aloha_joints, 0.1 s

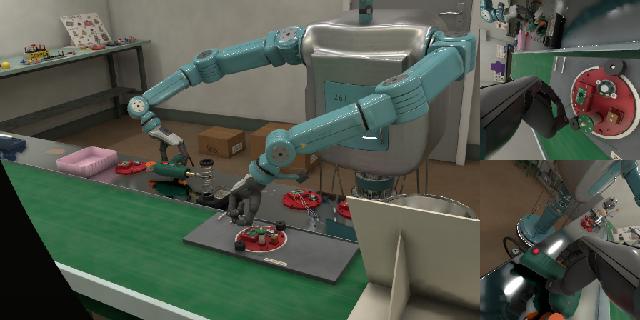R joints 61 73 -72 53 121 -93 -136, 362 -554 26, 0 0 -100, -31 95 0, 40, tips 16 19 124, 21 74 125, 4 75 125. L joints 94 3 -109 59 99 -34 -59, 622 -56 55, 49 8 -87, 18 97 19, 0, tips 18 -41 106, 20 -51 108, 6 -45 64. Torso joints 229. Base. Camera 1399 627 624, -71 -61 -36, -63 77 -6
[1.637, 0.050, -1.899, 1.022, 1.724, -0.588, -1.033, 0.00, 0.018, -0.041, 0.106, 0.020, -0.051, 0.108, 0.006, -0.045, 0.064, 1.070, 1.278, -1.258, 0.926, 2.109, -1.619, -2.366, 0.42, 0.016, 0.019, 0.124, 0.021, 0.074, 0.125, 0.004, 0.075, 0.125, 0.229, 0.000, 0.000, 0.000]

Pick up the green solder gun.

[1.635, 0.050, -1.898, 1.021, 1.724, -0.588, -1.036, 0.00, 0.018, -0.044, 0.105, 0.019, -0.047, 0.105, 0.006, -0.045, 0.064, 1.132, 1.361, -1.212, 1.041, 2.094, -1.697, -2.274, 0.27, 0.017, 0.041, 0.119, 0.021, 0.058, 0.121, 0.004, 0.068, 0.123, 0.230, 0.000, 0.000, 0.000]
